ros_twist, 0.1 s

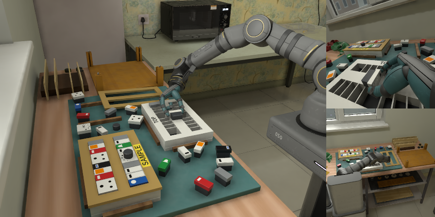R 419 -282 868, 1 82 -57, 100 -1 0, 25, tips 13 12 105, 12 63 105, 5 37 61. Base. Camera 755 488 1321, -32 -83 -46, -93 36 0

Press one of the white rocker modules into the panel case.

twist: {linear: {x: 0.009, y: 0.002, z: 0.016}, angular: {x: -0.08, y: 0.04, z: 0.00}}
gripper: {position: 0.010}
thumb: {thumb_x: -0.001, thumb_y: 0.027, thumb_z: -0.010}
index: {index_x: 0.002, index_y: -0.021, index_z: -0.003}
middle: {middle_x: 0.000, middle_y: 0.001, middle_z: -0.016}
cmd_vel: {linear: {x: 0.000, y: 0.000}, angular: {z: 0.00}}
